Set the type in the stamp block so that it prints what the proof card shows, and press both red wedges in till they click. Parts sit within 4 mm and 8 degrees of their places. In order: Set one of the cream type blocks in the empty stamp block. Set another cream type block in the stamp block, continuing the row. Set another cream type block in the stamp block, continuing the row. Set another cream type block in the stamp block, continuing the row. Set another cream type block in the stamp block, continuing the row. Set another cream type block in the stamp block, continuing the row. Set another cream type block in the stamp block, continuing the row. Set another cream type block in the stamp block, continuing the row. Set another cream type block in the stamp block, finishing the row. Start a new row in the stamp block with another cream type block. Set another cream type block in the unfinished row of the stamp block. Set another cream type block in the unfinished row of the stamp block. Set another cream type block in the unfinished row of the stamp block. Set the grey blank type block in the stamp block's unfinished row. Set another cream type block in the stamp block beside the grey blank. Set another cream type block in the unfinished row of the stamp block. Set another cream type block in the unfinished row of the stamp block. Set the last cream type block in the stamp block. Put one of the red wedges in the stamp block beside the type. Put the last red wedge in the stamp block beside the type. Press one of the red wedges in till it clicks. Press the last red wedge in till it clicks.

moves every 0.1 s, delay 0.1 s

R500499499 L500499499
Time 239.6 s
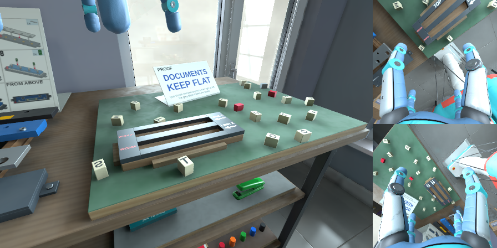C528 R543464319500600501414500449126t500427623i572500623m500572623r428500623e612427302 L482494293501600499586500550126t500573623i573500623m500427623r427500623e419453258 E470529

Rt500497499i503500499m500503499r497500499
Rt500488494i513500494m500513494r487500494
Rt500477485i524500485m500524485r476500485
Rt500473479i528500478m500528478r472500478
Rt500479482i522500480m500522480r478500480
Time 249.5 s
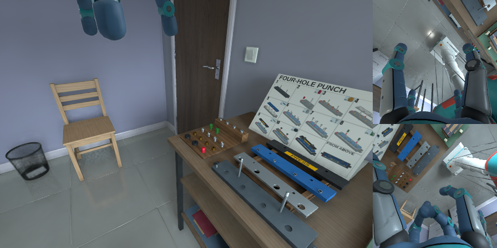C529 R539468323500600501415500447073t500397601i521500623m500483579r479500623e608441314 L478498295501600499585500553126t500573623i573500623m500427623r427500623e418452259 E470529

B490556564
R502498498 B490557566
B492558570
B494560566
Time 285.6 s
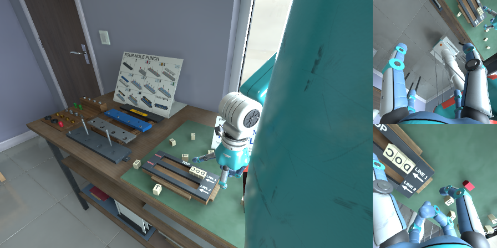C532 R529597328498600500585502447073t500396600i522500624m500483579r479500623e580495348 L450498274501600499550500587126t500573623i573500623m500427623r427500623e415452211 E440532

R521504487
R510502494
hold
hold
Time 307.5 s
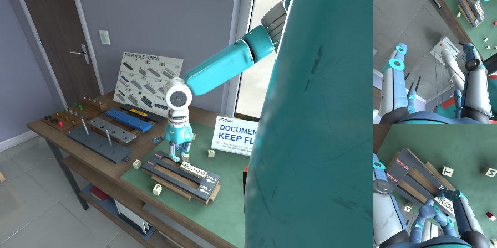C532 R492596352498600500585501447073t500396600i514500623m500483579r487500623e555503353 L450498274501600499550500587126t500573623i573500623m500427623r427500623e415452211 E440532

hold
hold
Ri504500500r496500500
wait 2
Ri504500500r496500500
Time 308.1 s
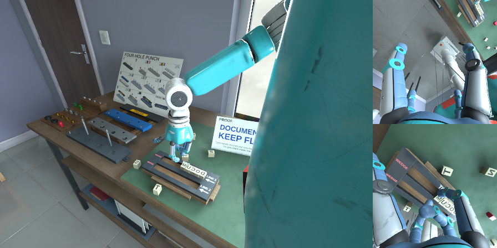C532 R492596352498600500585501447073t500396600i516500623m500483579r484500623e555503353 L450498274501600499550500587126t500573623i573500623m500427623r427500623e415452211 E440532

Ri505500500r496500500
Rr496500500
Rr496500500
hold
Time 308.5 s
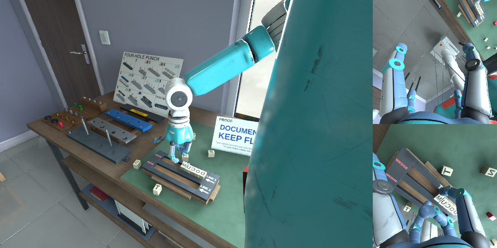C532 R492596352498600500585501447073t500396600i521500623m500483579r480500623e555503353 L450498274501600499550500587126t500573623i573500623m500427623r427500623e415452211 E440532

hold
R504498497500503500500
R510498492500508500500
R524499483500519500500
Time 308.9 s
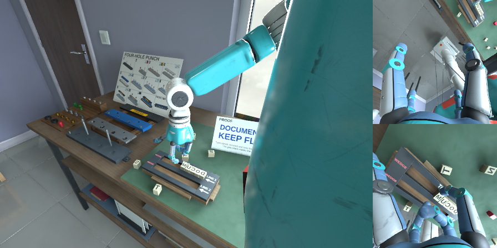C532 R493596351498600500583501445073t500396600i522500623m500483579r478500623e556503353 L450498274501600499550500587126t500573623i573500623m500427623r427500623e415452211 E440532

R537499474500531500500
R549498466500540500500
R555499461500546500500
R557499459500549500500e547495483
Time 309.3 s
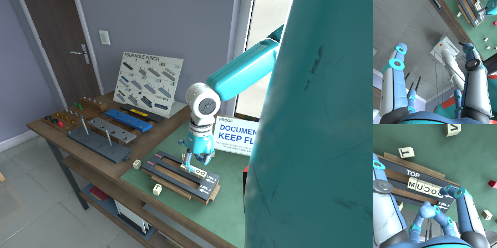C532 R507596342498600500556501417073t500396600i522500623m500483579r478500623e568501351 L450498274501600499550500587126t500573623i573500623m500427623r427500623e415452211 E440532

R557499459500549500500
R558499458500549500500
R557499458500550500500
R557499458500550500500
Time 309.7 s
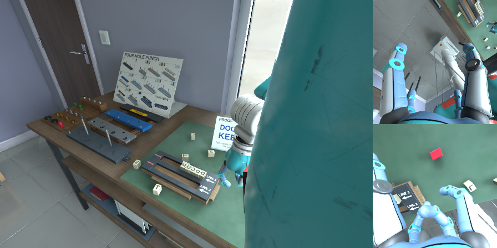C532 R535596322498600500478500402073t500396600i522500623m500483579r478500623e587498343 L450498274501600499550500587126t500573623i573500623m500427623r427500623e415452211 E440532

R556499459500548500500e547492462
R551499462500544500500e545492458
R544499468500537500500e537491460
R530499479500525499500
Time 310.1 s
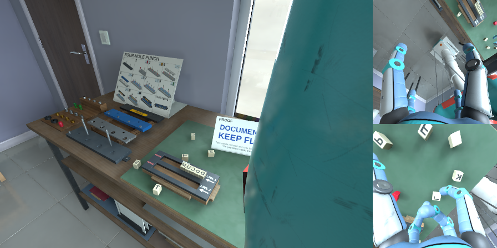C532 R557596306498600501422499437073t500396600i522500623m500483579r478500623e606494328 L450498274501600499550500587126t500573623i573500623m500427623r427500623e415452211 E440532

R516499489500514499500
R506499496
hold
R501499499500500500500
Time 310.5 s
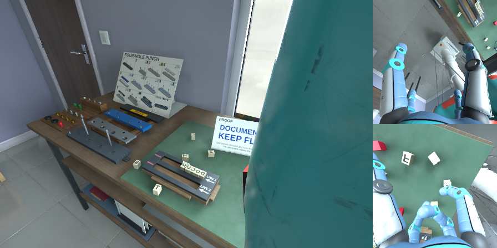C532 R564596302499600501412499453073t500396600i522500623m500483579r478500623e613492320 L450498274501600499550500587126t500573623i573500623m500427623r427500623e415452211 E440532

hold
hold
R500500500500498500500
R501500500500493501500
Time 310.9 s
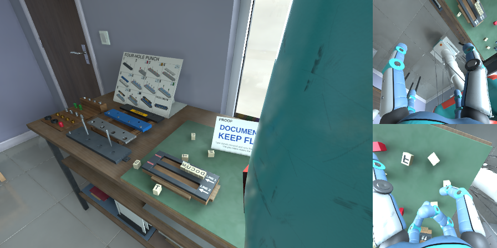C532 R564596302499600501412499452073t500396600i522500623m500483579r478500623e613492320 L450498274501600499550500587126t500573623i573500623m500427623r427500623e415452211 E440532

R503500499499483501500
R505500498498472502500
R507500498497461502500
R508500498497452502500
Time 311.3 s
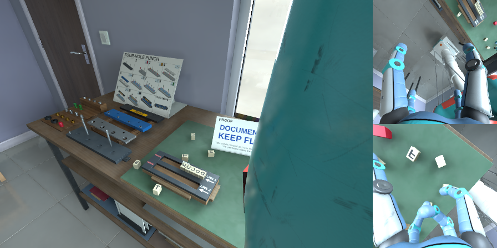C532 R565597301497600499431497428073t500396600i522500623m500483579r478500623e611490324 L450498274501600500550500587126t500573623i573500623m500427623r427500623e415452211 E440532

R509500498496447502500
R509500497495445501500
R509501497495444500500
R509501497496444499500
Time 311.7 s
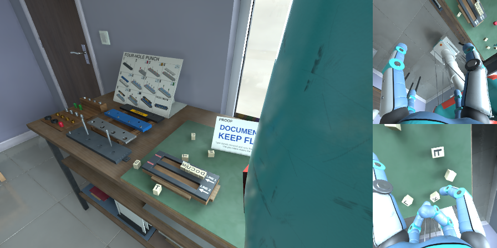C532 R568597300499600491503491400073t500396600i522500623m500483579r478500623e603487334 L450498274501600500550500587126t500573623i573500623m500427623r427500623e415452211 E440532

R509500497496444498500
R509500496496443497500
R508501496496443496500
R508501495497444496500
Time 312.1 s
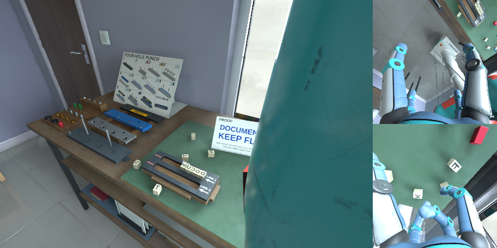C532 R572598298511599490575486436073t500396600i522500623m500483579r478500623e595489341 L450498274501600500550500587126t500573623i573500623m500427623r427500623e415452211 E440532

R508500495498446496500
R508500495499449496500
R507500496500456496500
R506500497500465497500
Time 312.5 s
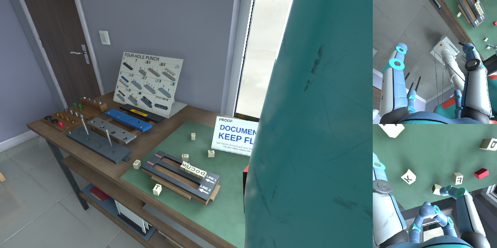C532 R576599296521598502598479507073t500396600i522500623m500483579r478500623e591495342 L450498274501600500550500587126t500573623i573500623m500427623r427500623e415452211 E440532

R503500498500478498500
R502500499500489499500
R501500499500496500500
hold
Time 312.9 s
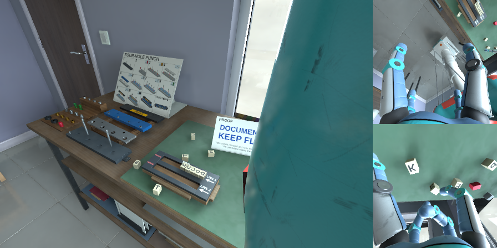C532 R577599296522597508591477534073t500396600i522500623m500483579r478500623e589500341 L450498274501600499550500587126t500573623i573500623m500427623r427500623e415452211 E440532

R501499499500500500500
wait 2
R501502500
R502505501
R503509501
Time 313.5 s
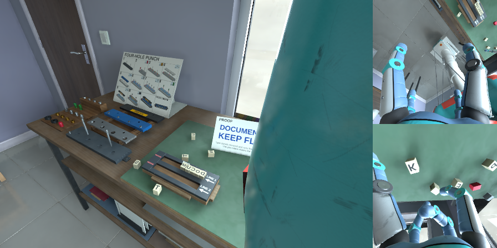C532 R577600296522597508591477534073t500396600i522500623m500483579r478500623e589500341 L450498274501600499550500587126t500573623i573500623m500427623r427500623e415452211 E440532

R503512501500501500500
R502512500
R501510500
R500507500
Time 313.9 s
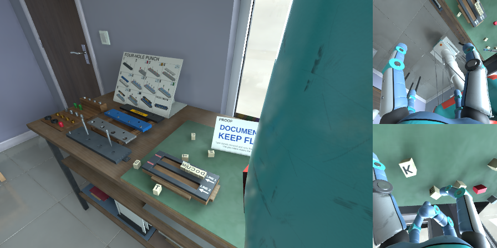C532 R578605296522597508591477533073t500396600i522500623m500483579r478500623e589503340 L450498274501600499550500587126t500573623i573500623m500427623r427500623e415452211 E440532

R500504500
hold
R500500500
hold
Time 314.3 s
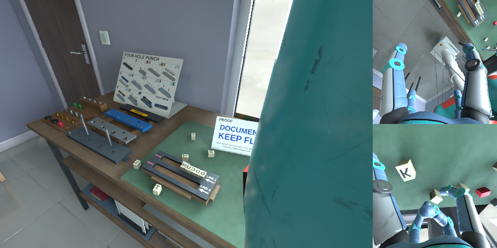C532 R578607296522597508591477533073t500396600i522500623m500483579r478500623e589504340 L450498274501600499550500587126t500573623i573500623m500427623r427500623e415452211 E440532

hold
Ri496500501r504500501
hold
hold
Ri496500500r504500500
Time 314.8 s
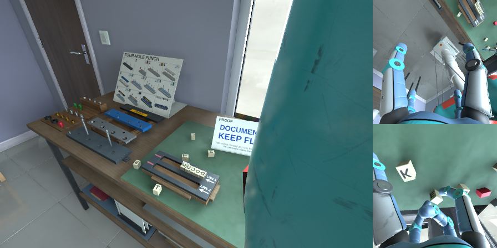C532 R578607296522597508591477533073t500396600i519500624m500483579r481500624e589504340 L450498274501600499550500587126t500573623i573500623m500427623r427500623e415452211 E440532

Ri496500500r504500500
hold
Ri496500500r504500500
Ri496500500r504500500
Ri496500500r504500500
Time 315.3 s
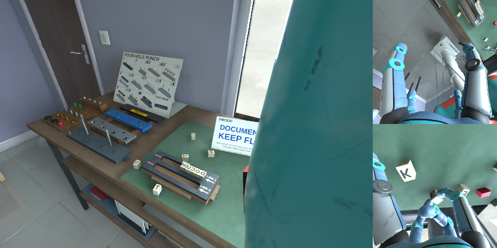C532 R578607296522597508591477533073t500396600i514500624m500483579r486500624e589504340 L450498274501600499550500587126t500573623i573500623m500427623r427500623e415452211 E440532

Ri495500499r505500499
Ri494500498r506500498
Ri493500497r507500497
R500498500i492500497r508500497
R500494501499502502500i492500496r508500496
R499490502499504505500
R497489506497510511500
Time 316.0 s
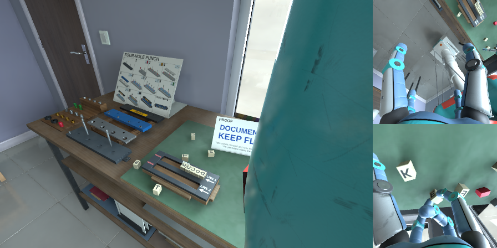C532 R578606296521598507592478533073t500396600i513500625m500483579r487500625e589503340 L450498274501600499550500587126t500573623i573500623m500427623r427500623e415452211 E440532

R494491509496515518500
R492494512496520524500
R491497513497522527500e526473488
R491498513498521526500e530483479
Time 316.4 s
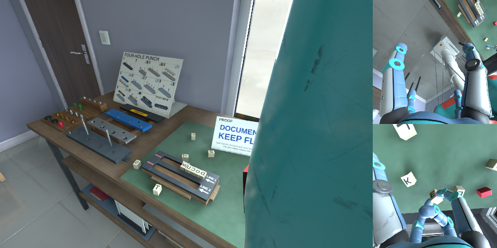C532 R575603300497600501599503513073t500396600i513500624m500483579r487500624e594492340 L450498274501600499550500587126t500573623i573500623m500427623r427500623e415452211 E440532

R492499511500521525500e532494471
R492500511503521525500e532502466
R492500511505521526500e529510463
R491501511507522526500e523518464
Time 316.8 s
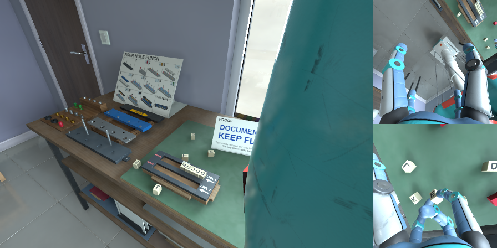C532 R571602306463592507591538484073t500396600i513500624m500483579r487500624e607487329 L450498274501600499550500587126t500573623i573500623m500427623r427500623e415452211 E440532

R490501511510523527500
R489501511511523526500
R489501509512520522500
R491502507510515516500
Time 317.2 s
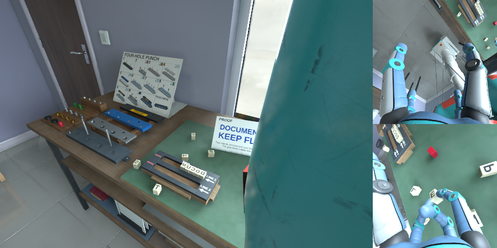C532 R567603312438570536561571466073t500396600i513500624m500483579r487500624e615497314 L450498274501600499550500587126t500573623i573500623m500427623r427500623e415452211 E440532

R495501504507510510500
R497501502504505505500
R499504500
R500506500
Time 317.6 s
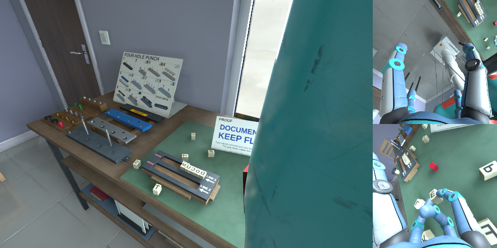C532 R565603315435555553543584466073t500396600i513500624m500483579r487500624e616506306 L450498274501600499550500587126t500573623i573500623m500427623r427500623e415452211 E440532

R500505500
R500503500
hold
hold
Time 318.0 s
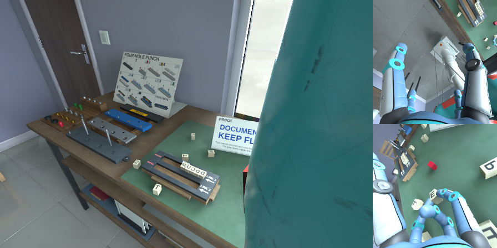C532 R565606315435554553543584466073t500396600i513500624m500483579r487500624e615508305 L450498274501600499550500587126t500573623i573500623m500427623r427500623e415452211 E440532

hold
hold
R500500500
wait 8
R500500499
hold
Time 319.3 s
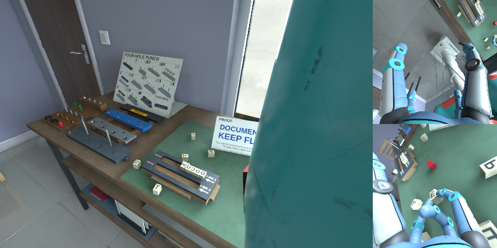C532 R565606315435555553543584466073t500396600i513500624m500483579r487500624e615508305 L450498274501600499550500587126t500573623i573500623m500427623r427500623e415452211 E440532

hold
R500499500
hold
Ri504500500r496500500
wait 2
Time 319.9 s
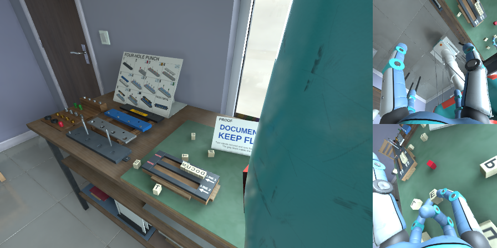C532 R565606315435555553543584466073t500396601i514500624m500483579r486500624e615508305 L450498274501600499550500587126t500573623i573500623m500427623r427500623e415452211 E440532

Ri504500500r496500500
hold
Ri504500500r496500500
hold
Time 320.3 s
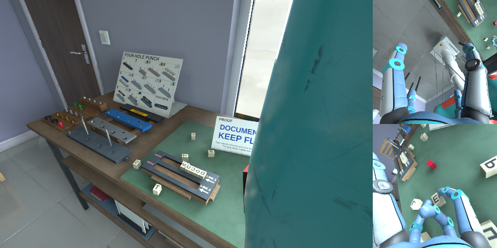C532 R565606315435555553543584466073t500396601i518500624m500483579r482500624e615508305 L450498274501600499550500587126t500573623i573500623m500427623r427500623e415452211 E440532

Ri504500500r496500500
hold
Ri503500499r497500499
hold
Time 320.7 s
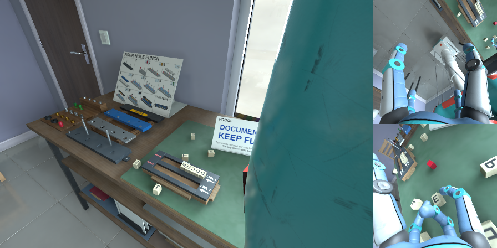C532 R565606315435555553543584466073t500396601i521500624m500483579r478500624e615508305 L450498274501600499550500587126t500573623i573500623m500427623r427500623e415452211 E440532

hold
hold
R500494500499503499500
R500489500497507497500
R500487500494514494500
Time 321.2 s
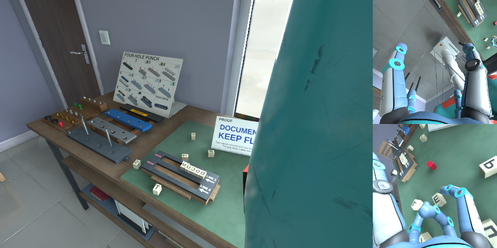C532 R565605315438556554543583464073t500396601i523500623m500483579r477500623e615507304 L450498274501600499550500587126t500573623i573500623m500427623r427500623e415452211 E440532

R499488500490523490500
R498490500485530489500e506491493
R498492500481534489500e501496500
R499494500479536491500e498500507
